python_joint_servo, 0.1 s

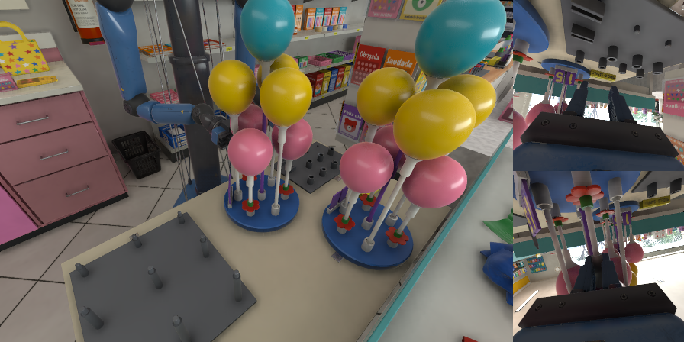R joints -43 -14 114 -36 -29 36, 474 61 920, 88 42 -23, -43 90 0, 17. L joints -8 -27 130 -36 -60 43, 423 281 880, 71 41 -57, -50 87 0, 38. Torso joints 646. Base. Camera 1042 -146 1314, -73 30 -62, 37 93 1
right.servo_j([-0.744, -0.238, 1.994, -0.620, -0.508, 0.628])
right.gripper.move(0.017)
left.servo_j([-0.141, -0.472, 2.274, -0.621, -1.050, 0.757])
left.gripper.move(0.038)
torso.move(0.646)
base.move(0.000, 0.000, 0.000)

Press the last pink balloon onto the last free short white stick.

right.servo_j([-0.744, -0.238, 1.996, -0.616, -0.510, 0.624])
right.gripper.move(0.000)
